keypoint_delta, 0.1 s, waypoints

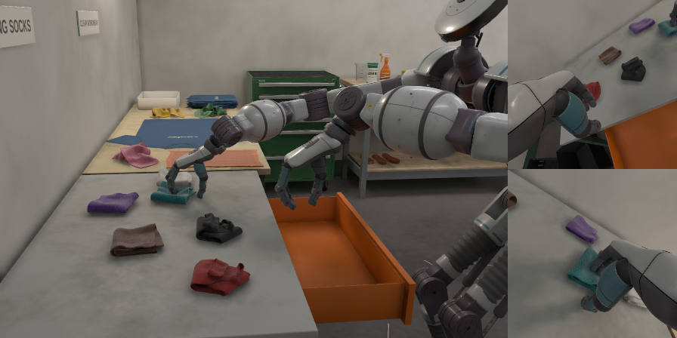R -223 566 1530, -9 100 0, -99 -9 8, 66, tips 21 14 153, 30 101 155, 6 101 154. L 120 419 1088, 0 100 0, 98 0 20, 34, tips 21 -31 153, 30 -85 154, 6 -85 155. Base. Camera 1394, 0 30 95, 100 -1 0

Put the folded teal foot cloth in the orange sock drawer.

R524501499507500500498500501t500499500i500500500m500500500 L500500500504500501495500499t500500500i500500500m500500500 B500500500
